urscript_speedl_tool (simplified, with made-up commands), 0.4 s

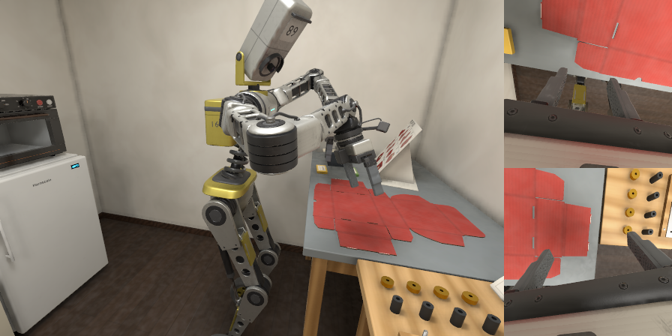R 299 243 579, 35 91 -22, 4 -25 -97, 110. L 331 283 992, -1 100 -6, -25 -6 -97, 60. Base. Camera 418, 1 32 95, 100 -2 0

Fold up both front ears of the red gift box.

right: speedl(in_tool([-0.006, -0.094, -0.060, 0.32, -0.26, 0.12]), a=5)
right: rq_move(0)
left: speedl(in_tool([0.000, 0.000, 0.000, 0.00, 0.00, 0.00]), a=5)
left: rq_move(116)
set_base([0.000, 0.000, 0.000])
